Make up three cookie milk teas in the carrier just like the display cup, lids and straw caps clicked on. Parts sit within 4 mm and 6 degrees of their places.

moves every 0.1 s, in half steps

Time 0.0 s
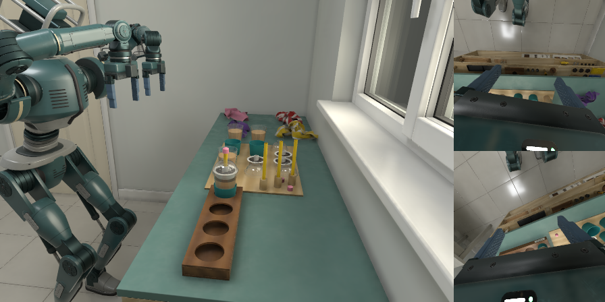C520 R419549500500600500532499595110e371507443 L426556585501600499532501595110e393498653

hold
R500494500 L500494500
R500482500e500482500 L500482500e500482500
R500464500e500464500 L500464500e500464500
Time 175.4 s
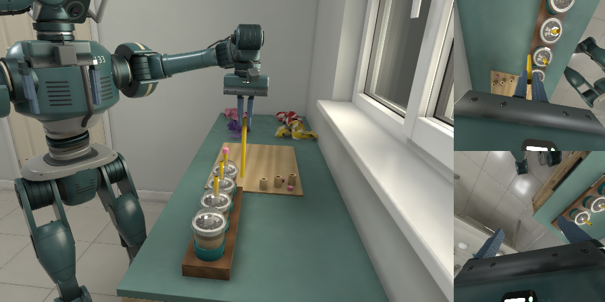C520 R418531409500600500570500571110e354491373 L511550447499600500401499513010e503510520

L458468411
L458470411
L457478409
L458486411499500498500
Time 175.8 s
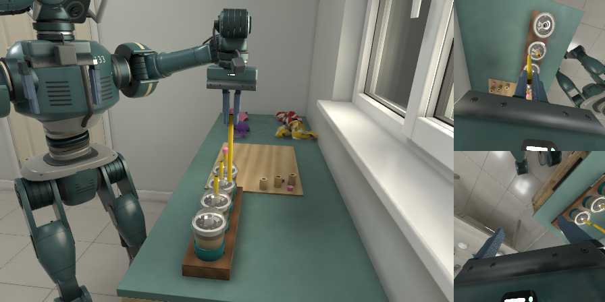C520 R418531409500600500570500571110e354491373 L502544427499600500401499513010e498506500

L460494414
L463498419
L468500431
L474500445
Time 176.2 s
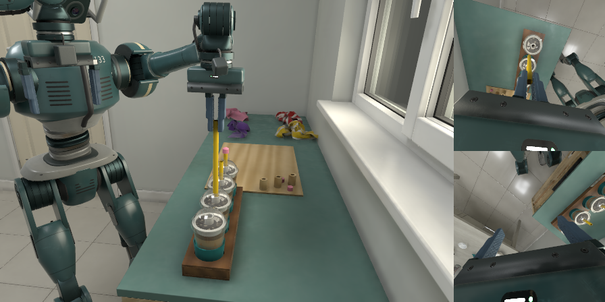C520 R418531409500600500570500571110e354491373 L493543409500600500401500513010e489505483

L483502464
L489502478
L494500490
L498500497
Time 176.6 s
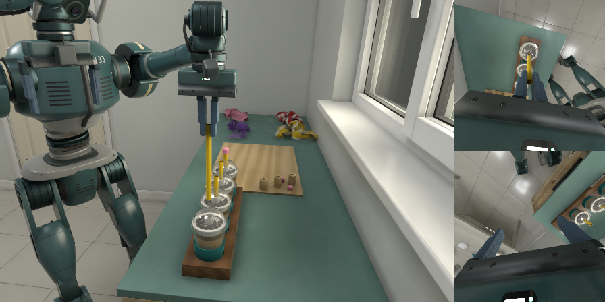C520 R418531409500600500570500571110e354491373 L491543404500600500401500513010e485505477

hold
hold
L502510499
L502520499
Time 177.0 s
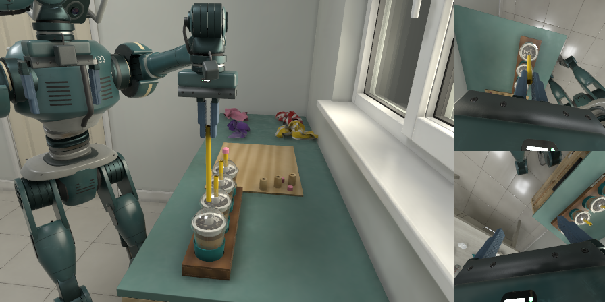C520 R418531409500600500570500571110e354491373 L491545404500600500401500513010e485505477

L502528499
L502528499
L500520500
L500514500
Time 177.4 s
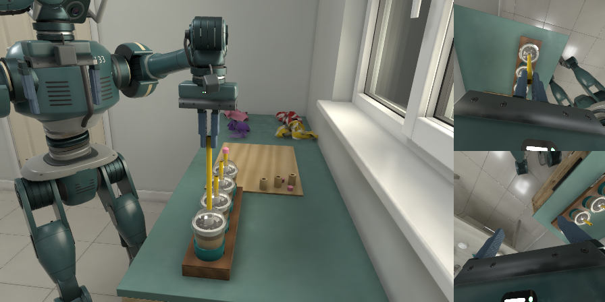C520 R418531409500600500570500571110e354491373 L491550403500600500401500513010e486508477

hold
hold
hold
L500512500
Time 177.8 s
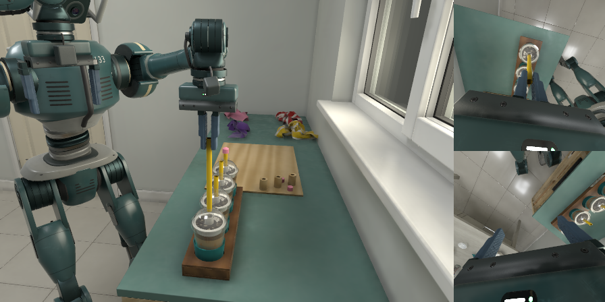C520 R418531409500600500570500571110e354491373 L491551403500600500401500513010e487508478

L500528500
L500552500
L500568500
L498578501498500501500
